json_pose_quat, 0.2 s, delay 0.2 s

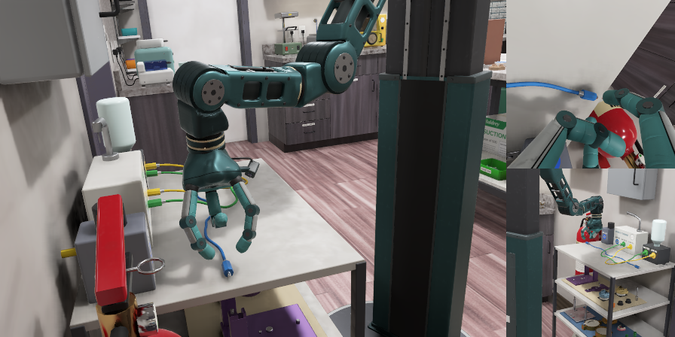R 573 4 39, 23 44 -87, 41 76 50, 40, tips 0 30 106, 24 14 152, -24 14 152. Base. Camera 897 447 350, -63 -70 -33, -73 68 -7
{"arm": {"position": [0.573, 0.004, 0.039], "rotation": [0.062, 0.235, 0.937, 0.251], "gripper": 0.040, "thumb": [0.000, 0.030, 0.106], "index": [0.024, 0.014, 0.152], "middle": [-0.024, 0.014, 0.152]}, "base": [0.000, 0.000, 0.000]}

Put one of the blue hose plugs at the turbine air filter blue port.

{"arm": {"position": [0.571, 0.002, 0.021], "rotation": [0.066, 0.248, 0.934, 0.250]}}
